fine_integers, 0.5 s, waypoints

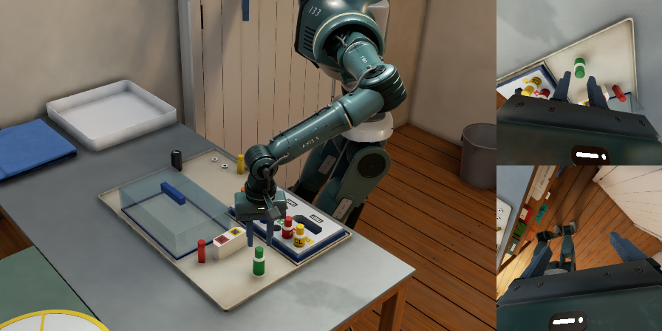R 306 -294 350, 0 0 -100, 0 -100 0, 110. L 294 617 107, 0 -1 -100, 100 5 0, 32. Base. Camera 353 1710 985, -2 -85 -53, -100 3 0
30627,-29426,34975,-31409,0,-2,11000,29417,61652,10663,21632,22708,-51,3193,0,0,0

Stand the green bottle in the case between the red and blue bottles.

30614,-29438,34971,-31413,1,1,11000,29480,61905,7662,21652,22722,23,3193,1,0,-1
